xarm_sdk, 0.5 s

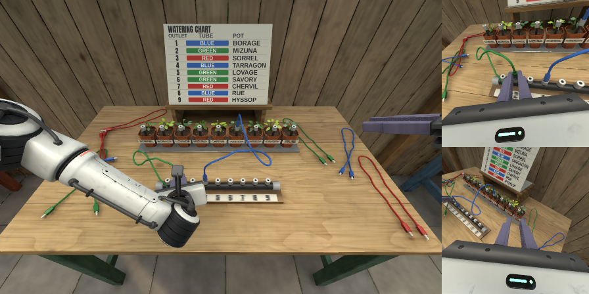R 514 -379 287, 70 45 -56, 54 -84 0, 24. L 492 134 82, 79 22 -57, 26 -97 -1, 13. Base. Head 0 45. Camera 150 0 574, 70 0 -71, 0 -100 0
right.set_servo_cartesian([514.0, -379.5, 287.2, 179.7, -56.1, 33.0])
right.set_gripper_position(162)
left.set_servo_cartesian([492.3, 134.0, 82.4, -179.4, -55.2, 14.5])
left.set_gripper_position(89)
base.move(0.0, 0.0, 0.0)
head.move(0.1, 45.4)

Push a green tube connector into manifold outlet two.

right.set_servo_cartesian([514.4, -379.4, 286.7, 179.7, -56.0, 33.0])
left.set_servo_cartesian([492.5, 134.9, 66.9, -179.4, -54.7, 14.4])
left.set_gripper_position(0)
